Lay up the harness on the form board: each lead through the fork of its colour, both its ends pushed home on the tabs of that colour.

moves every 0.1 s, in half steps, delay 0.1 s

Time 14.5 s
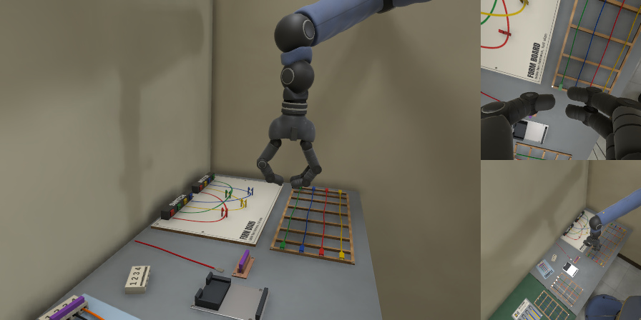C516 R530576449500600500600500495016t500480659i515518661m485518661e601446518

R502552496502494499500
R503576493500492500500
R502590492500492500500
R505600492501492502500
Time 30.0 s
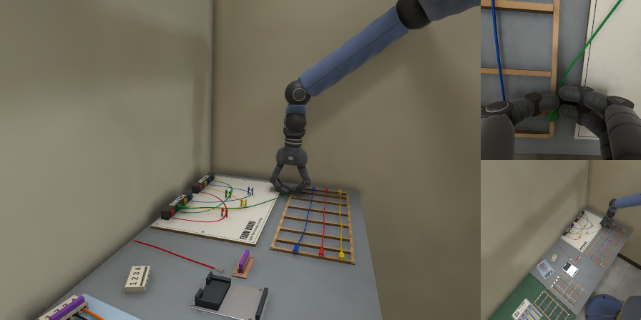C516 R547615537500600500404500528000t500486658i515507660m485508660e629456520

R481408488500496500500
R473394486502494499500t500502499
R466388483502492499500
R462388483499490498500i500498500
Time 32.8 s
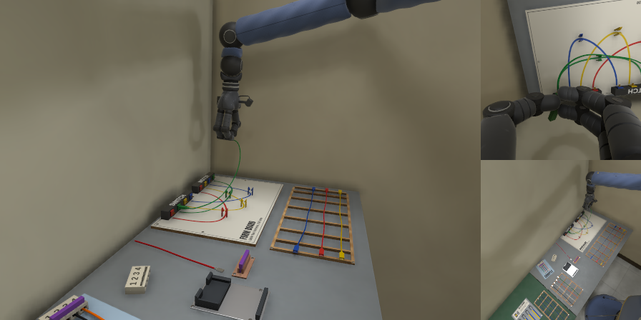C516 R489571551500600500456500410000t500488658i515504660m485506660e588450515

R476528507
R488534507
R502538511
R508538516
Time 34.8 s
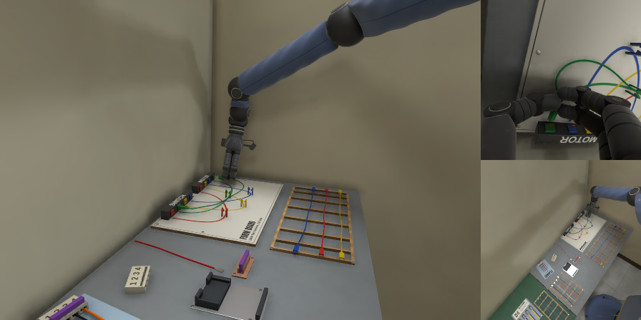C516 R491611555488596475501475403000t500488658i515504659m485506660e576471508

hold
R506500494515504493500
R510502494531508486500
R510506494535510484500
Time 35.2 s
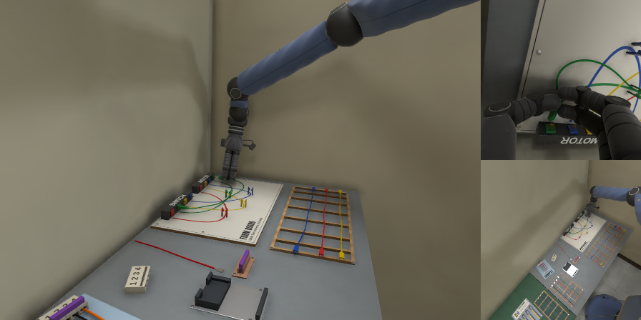C516 R491612555490597479499479402000t500488658i515504660m485505661e576470509

R509510495530508484500
R504508495517504490500
Rm500497498
Rt500503499i500498499
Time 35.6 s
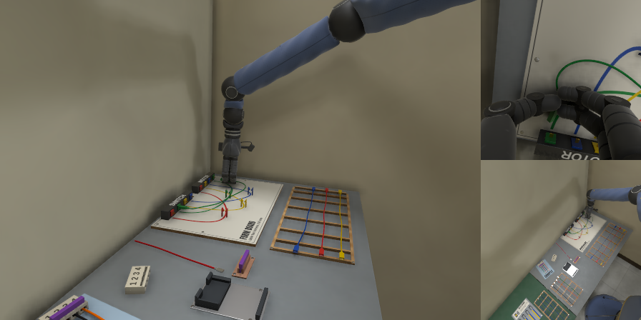C516 R493614555499600499493499400000t500489658i515504660m485505660e577468509

hold
R503496498
R502496496500500500500
R501496497
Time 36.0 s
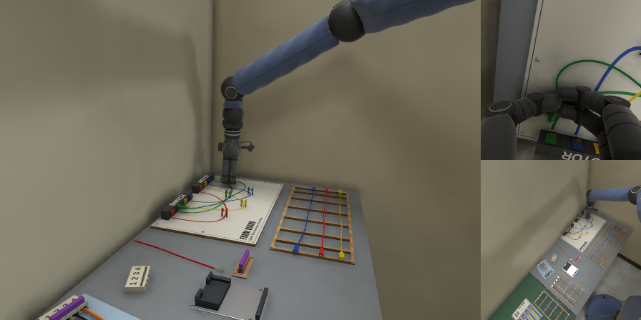C516 R493614555500600500493500400000t500489658i515504660m485505660e577468509

hold
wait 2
Ri500497498m500496498
Rt500500499i500502499m500500499
Rt500495500i500509500m500508500
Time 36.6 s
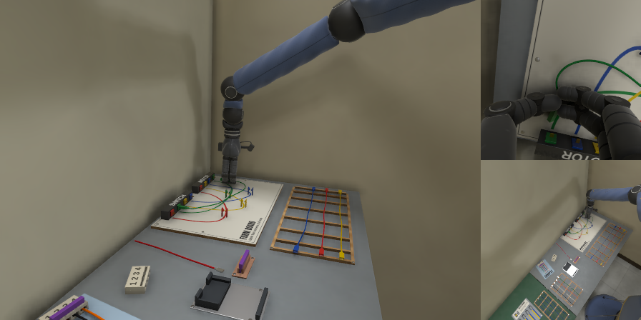C516 R493614555500600500493500400000t500489658i515504660m485505660e577468509

Rt500492501i500514501m500510500
Rt500491502i500513501m500512500
Rt500495500m500508500
Rt500498500
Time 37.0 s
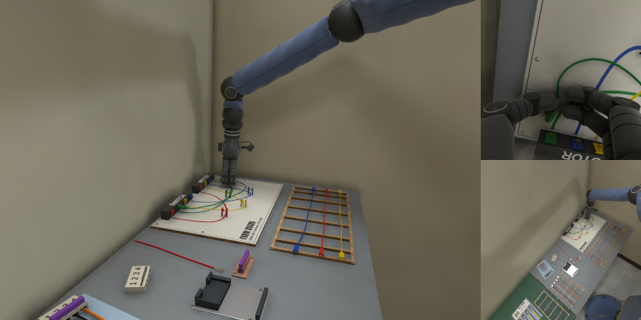C516 R493614555500600500493500400010t500482659i515515660m485514660e577468509

hold
hold
hold
hold
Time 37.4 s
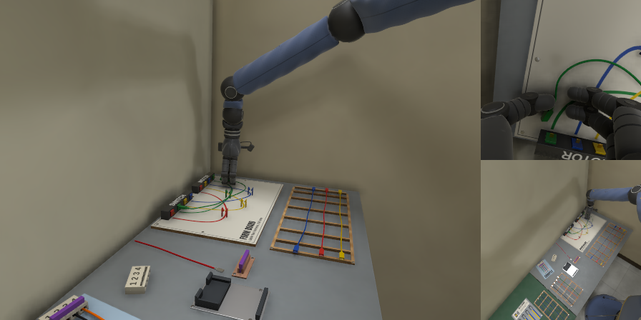C516 R493614555500600500493500400016t500480659i515519660m485518660e577468509

hold
hold
hold
hold
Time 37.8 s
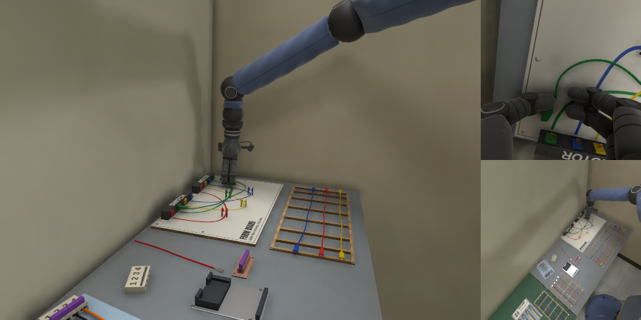C516 R493614555500600500493500400016t500480659i515519660m485518660e577468509

R505498497522504498500t500506500i500495500m500495500
R504498495540508497500
R504496495531506497500t500506500
R502498496t500504500i500495500m500495500
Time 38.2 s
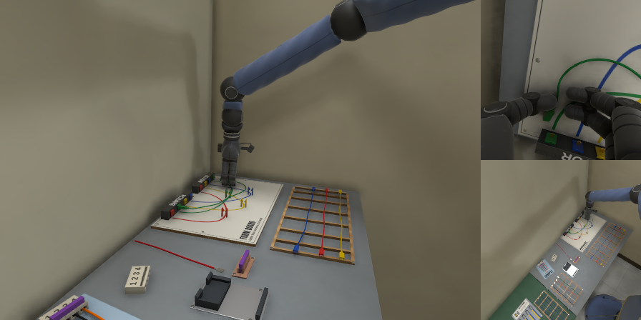C516 R493614555501599514491514401009t500484659i515515660m485515660e579466510

Rt500503500i500496500m500495500
Rt500503500i500496500m500495500
Rt500504500i500496501m500495500
Rt500504500i500496501m500495500
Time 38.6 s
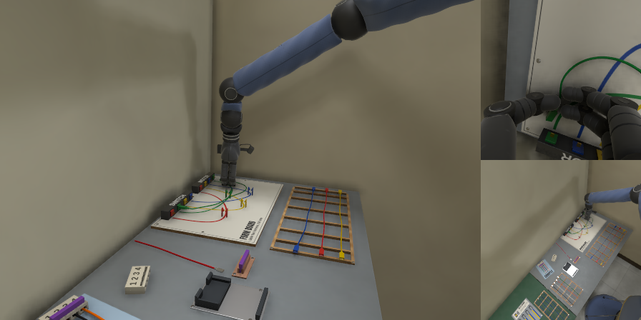C516 R493614555502598519490519402000t500488659i515510659m485510660e579466510

Rt500504500i500496501m500495500
Rt500505500i500495500m500499500
Rt500501499i500499500
Rt500503498i500498499m500497499
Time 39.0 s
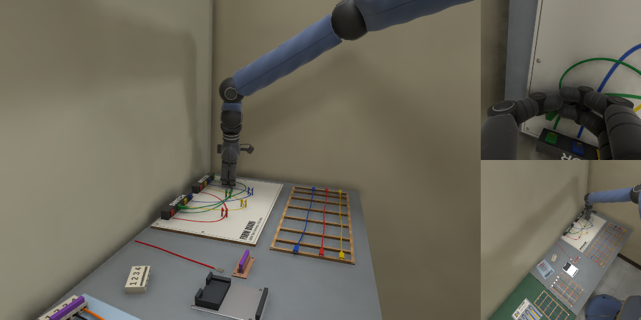C516 R493614555502598519490519402000t500491660i515507660m485506661e579466510

Rt500504497i500497498m500495498
hold
hold
hold
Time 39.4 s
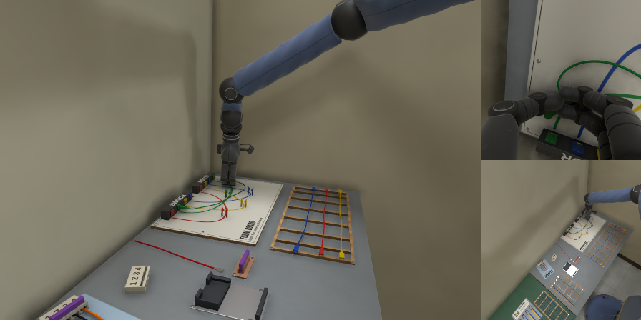C516 R493614555502598519490519402000t500492659i515506660m485505660e579466510

hold
R502492499496492505500
R503488501489480509500
R502486503481468514500
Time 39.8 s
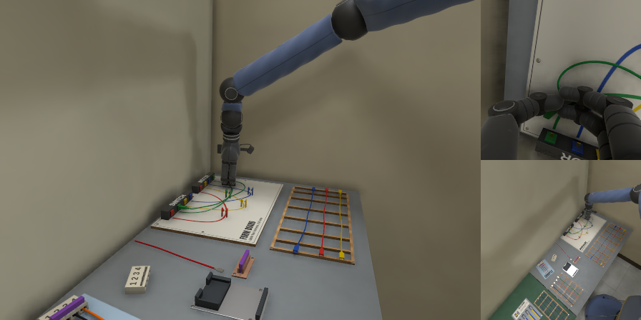C516 R493614555501598518492518402000t500492659i515506660m485505660e580466511

R500488504474458518500
R499492505471452518500
R498492504470452516500
R497494502474460511500
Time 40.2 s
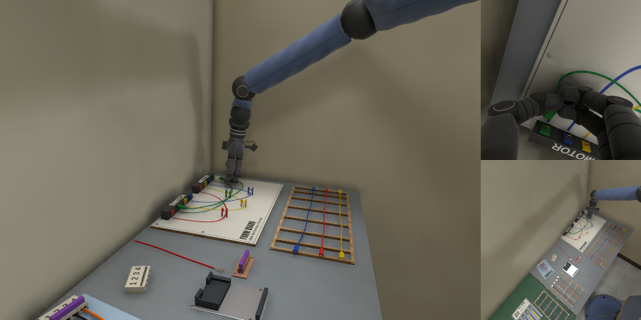C516 R493613556488599498520500402000t500492659i515506660m485505660e586466513

R499494503481470507500
R499494498489484505500
hold
Rt500503498i500498499m500498499
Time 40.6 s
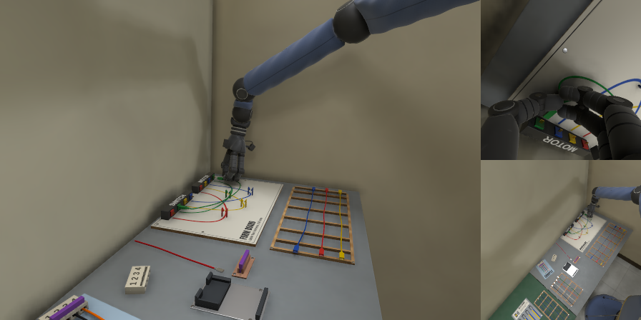C516 R492612556484597479541487410000t500492659i515506660m485505660e581468511

hold
hold
hold
hold
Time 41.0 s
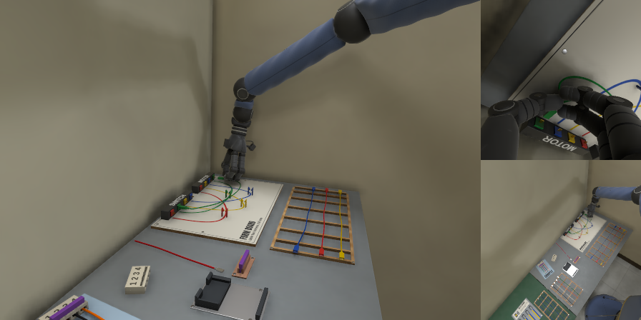C516 R492612556484597479541487410000t500492659i515506660m485505660e581468511

R499496498502498499500
R495494499
R490494499
R490494499500498500500
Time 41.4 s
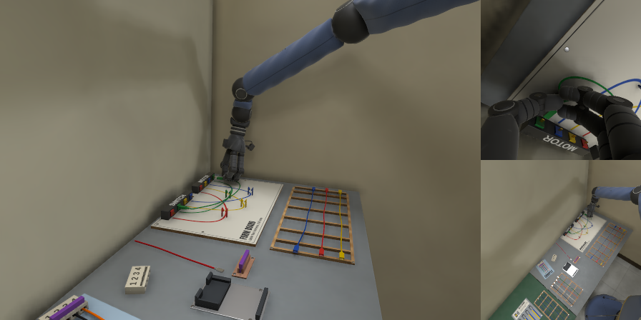C516 R491612556485597480542488410000t500492659i515506660m485505660e580469510

R493496500
R493496500
R491494501
R488494500m500496498
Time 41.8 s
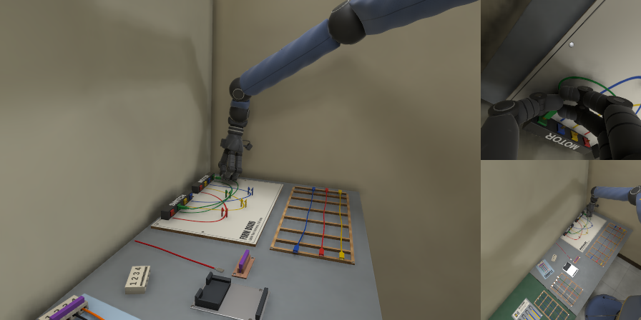C516 R489612557485597479543487411000t500492659i515506660m485506661e577469509

R486494499t500503497i500497498
R485496498t500504497
R486494499i500496498m500494497
R486494499t500504497m500493496
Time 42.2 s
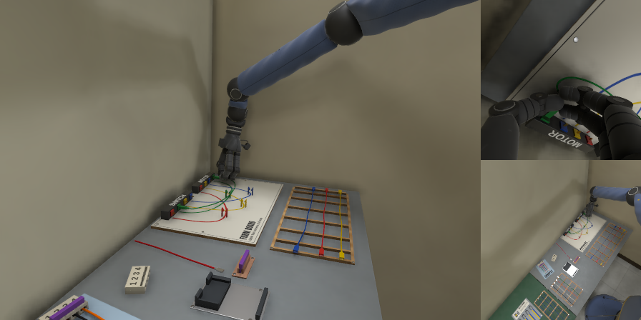C516 R487612557485597479543487411000t500493658i515506660m485508661e574470508

R483494499
R480494498501500502500t500503498m500493497
R476494498t500502499i500497499m500494498
R501494495
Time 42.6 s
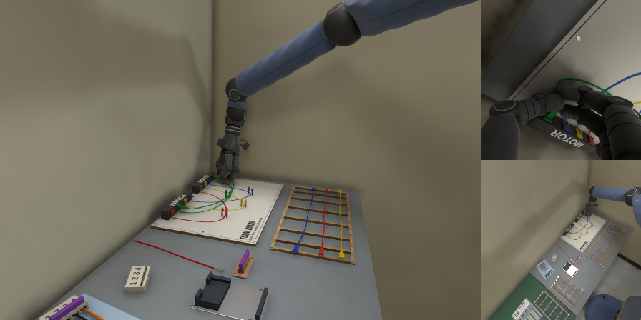C516 R486612558485597479543487410000t500494658i515507660m485509661e572471507

R503494493
hold
Rt500502498m500494497
R494494494500500500500i500496498m500493497
